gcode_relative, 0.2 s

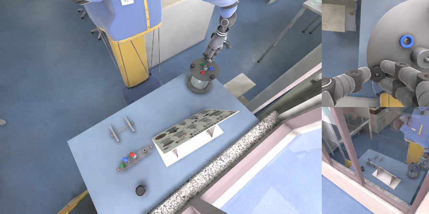R 560 290 193, -1 1 -100, 5 -100 -1, 14, tips 0 -19 176, 15 18 177, -15 17 178. Base. Camera 962 -373 922, -35 24 -90, 55 83 0

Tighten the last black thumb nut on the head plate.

G91 G1 X0.9 Y0.4 Z0.1 A-0.3 B0.5 C-21.5 S0.0
